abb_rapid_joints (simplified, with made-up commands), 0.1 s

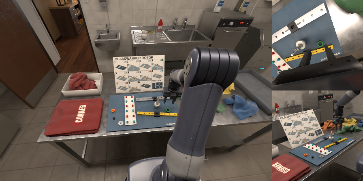R joints 17 35 90 0 55 -7, 486 -125 108, 1 0 -100, -17 -99 0, 47. Torso joints 527. Base. Head -6 45. Camera 21 145 706, 70 -7 -71, -10 -100 0
MoveAbsJ [16.5,34.9,90.1,0.3,54.5,-7.1], v10, fine, tool0;
g_MoveTo 46.8;
Set_torso [527.4];
Set_base [0.0,0.0,0.0];
Set_head [-5.5,45.0];

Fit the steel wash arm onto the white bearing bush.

MoveAbsJ [13.6,37.3,84.7,0.0,58.0,15.7], v300, fine, tool0;
Set_base [0.0,-0.1,0.0];
